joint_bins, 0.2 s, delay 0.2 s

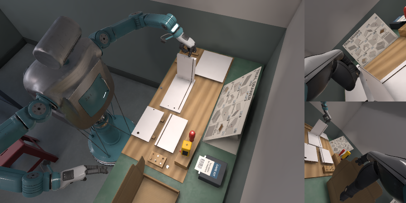R joints 64 108 -56 122 141 -33 -49, 416 -356 308, 32 28 -91, 68 59 42, 96, tips 15 -12 123, 21 106 124, 4 106 125. L joints 39 74 -13 108 65 -71 22, 518 441 266, 14 0 -99, -99 0 -14, 0, tips 21 -44 80, 17 -48 124, 6 -44 75. Torso joints 305. Base. Camera 800 -371 1172, -32 42 -85, 89 45 -11

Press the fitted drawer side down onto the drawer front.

127 127 129 128 127 128 129 255 128 128 128 128 128 128 128 128 128 122 128 128 128 126 133 129 0 128 128 128 128 128 128 128 128 128 128 128 128 128
